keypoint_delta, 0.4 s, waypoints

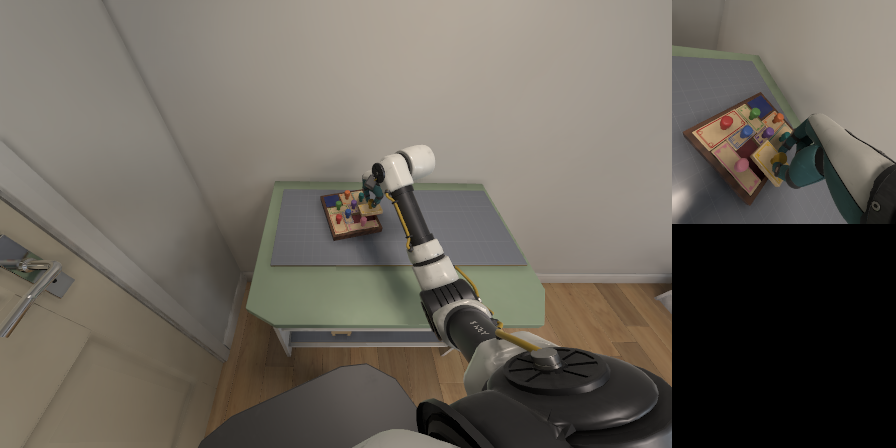R 119 530 553, 1 100 0, -51 1 86, 6, tips 15 32 124, 15 60 126, 6 45 64, -10 42 57, -22 41 52. Base. Camera 622, 2 76 65, 100 -2 0

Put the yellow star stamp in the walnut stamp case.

R481509490496500504502500494t501509498i501491497m500499500r500500500l500500500 B500500500
